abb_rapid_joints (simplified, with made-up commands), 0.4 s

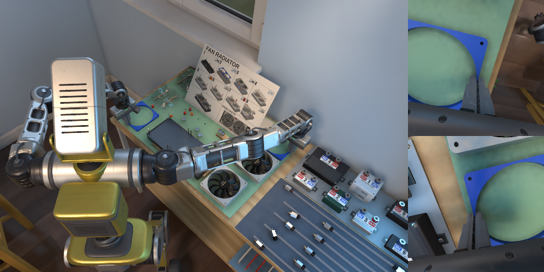R joints 87 75 -117 28 117 -76 -5, 307 -735 805, 0 0 -100, 71 70 0, 1. L joints 94 8 -111 74 -80 72 -72, 487 8 805, 0 0 -100, -70 72 0, 1. Torso joints 335. Base. Camera -491 -323 1938, 62 -2 -79, -3 -100 0
T_ROB_R: MoveAbsJ [87.0,75.2,-117.0,27.7,116.7,-75.9,-5.1], v10, fine, tool0;
T_ROB_R: g_MoveTo 1.4;
T_ROB_L: MoveAbsJ [93.9,7.9,-111.1,73.8,-80.1,71.5,-72.1], v10, fine, tool0;
T_ROB_L: g_MoveTo 1.4;
Set_torso [335.3];
Set_base [0.0,0.0,0.0];

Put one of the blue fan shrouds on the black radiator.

T_ROB_R: MoveAbsJ [93.9,78.6,-116.9,32.6,110.1,-78.4,-3.2], v80, fine, tool0;
T_ROB_R: g_MoveTo 0.0;
T_ROB_L: g_MoveTo 0.3;
